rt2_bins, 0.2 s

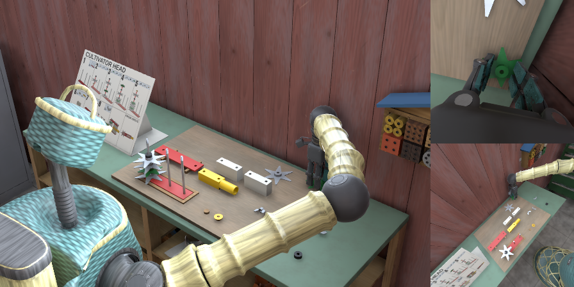R 861 -259 36, 0 0 -100, 100 -9 0, 42. Camera -588 -949 1194, 67 52 -54, 60 -80 -3

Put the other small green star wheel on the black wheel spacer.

0 128 128 128 128 128 128 217
